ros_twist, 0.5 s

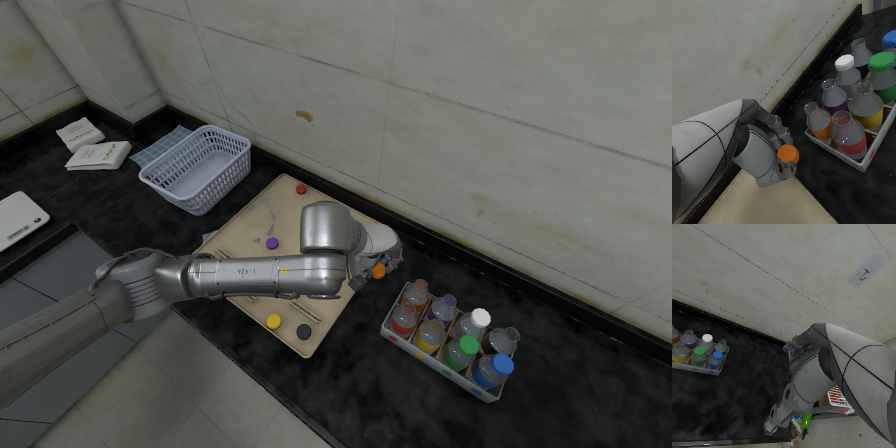R 631 -151 1206, 0 0 -100, 100 0 0, 104, tips 9 -10 133, 25 112 135, 7 113 135, -11 113 131. L 695 281 893, 1 -1 -100, -100 9 -1, 26, tips 15 -28 134, 27 -68 135, 7 -71 135, -12 -46 60. Base. Camera 451 71 1470, 33 50 -80, 81 -58 -3

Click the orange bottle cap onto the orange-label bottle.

right_twist: {linear: {x: 0.000, y: 0.000, z: 0.000}, angular: {x: 0.00, y: 0.00, z: 0.00}}
right_gripper: {position: 0.104}
right_thumb: {thumb_x: 0.000, thumb_y: 0.000, thumb_z: 0.000}
right_index: {index_x: 0.000, index_y: 0.000, index_z: 0.000}
right_middle: {middle_x: 0.000, middle_y: 0.000, middle_z: 0.000}
right_ring: {ring_x: 0.000, ring_y: 0.000, ring_z: 0.000}
left_twist: {linear: {x: 0.079, y: -0.124, z: 0.057}, angular: {x: -0.02, y: -0.02, z: -0.57}}
left_gripper: {position: 0.011}
left_thumb: {thumb_x: 0.000, thumb_y: 0.000, thumb_z: 0.000}
left_index: {index_x: -0.002, index_y: -0.001, index_z: 0.000}
left_middle: {middle_x: 0.000, middle_y: 0.000, middle_z: 0.000}
left_ring: {ring_x: 0.000, ring_y: 0.000, ring_z: 0.000}
cmd_vel: {linear: {x: 0.000, y: 0.000}, angular: {z: 0.000}}
